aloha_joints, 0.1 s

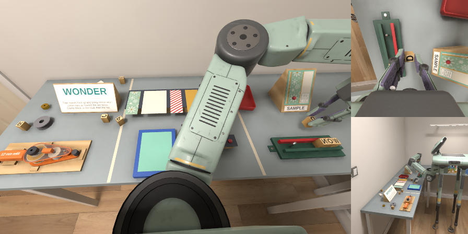R joints 21 115 89 83 70 103 -10, 481 -474 106, 12 13 -98, 99 -9 11, 24. Torso joints 538. Base. Head -3 52. Camera 231 -4 461, 61 -3 -79, -5 -100 0
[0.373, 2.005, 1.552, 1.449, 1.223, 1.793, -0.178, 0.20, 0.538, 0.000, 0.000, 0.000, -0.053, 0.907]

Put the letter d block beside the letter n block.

[0.451, 2.001, 1.562, 1.465, 1.184, 1.782, -0.334, 0.17, 0.538, 0.000, 0.000, 0.000, -0.055, 0.905]
